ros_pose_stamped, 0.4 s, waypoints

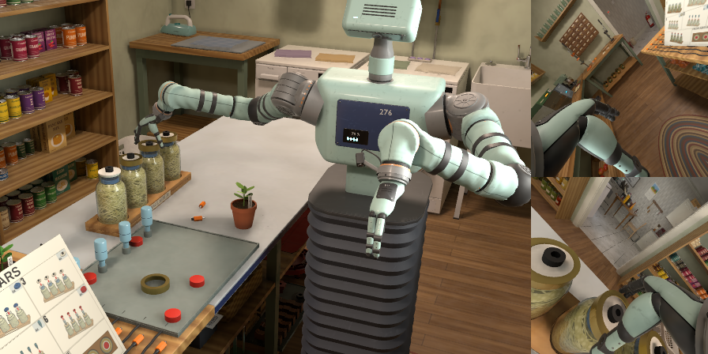R -73 -758 192, -4 1 -100, -9 -100 0, 81, tips 12 -10 103, 18 88 105, 3 90 106. L 554 109 323, 0 0 -100, -100 0 0, 81, tips 13 10 103, 18 -89 104, 3 -90 105. Base. Camera 1640 263 901, -87 -31 -39, -34 94 2
right_pose: {position: {x: -0.0725, y: -0.7583, z: 0.1924}, orientation: {x: -0.999, y: 0.043, z: 0.018, w: 0.002}}
right_gripper: {position: 0.0806}
right_thumb: {thumb_x: 0.0125, thumb_y: -0.0098, thumb_z: 0.1035}
right_index: {index_x: 0.0179, index_y: 0.0883, index_z: 0.1045}
right_middle: {middle_x: 0.0034, middle_y: 0.0898, middle_z: 0.1055}
left_pose: {position: {x: 0.5539, y: 0.1091, z: 0.3227}, orientation: {x: -0.707, y: 0.707, z: 0.001, w: 0.000}}
left_gripper: {position: 0.0806}
left_thumb: {thumb_x: 0.0127, thumb_y: 0.0103, thumb_z: 0.1033}
left_index: {index_x: 0.0178, index_y: -0.0890, index_z: 0.1043}
left_middle: {middle_x: 0.0035, middle_y: -0.0895, middle_z: 0.1053}
base: {forward: 0.0000, left: 0.0000, turn_left: 0.000}

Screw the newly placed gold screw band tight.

right_pose: {position: {x: -0.0744, y: -0.7574, z: 0.1914}, orientation: {x: -0.932, y: -0.362, z: 0.015, w: -0.004}}
right_thumb: {thumb_x: 0.0125, thumb_y: -0.0100, thumb_z: 0.1037}
right_index: {index_x: 0.0173, index_y: 0.0885, index_z: 0.1044}
right_middle: {middle_x: 0.0037, middle_y: 0.0900, middle_z: 0.1055}
left_pose: {position: {x: 0.5546, y: 0.1090, z: 0.3224}, orientation: {x: -0.707, y: 0.707, z: 0.001, w: 0.000}}
base: {forward: -0.0003, left: 0.0000, turn_left: 0.000}
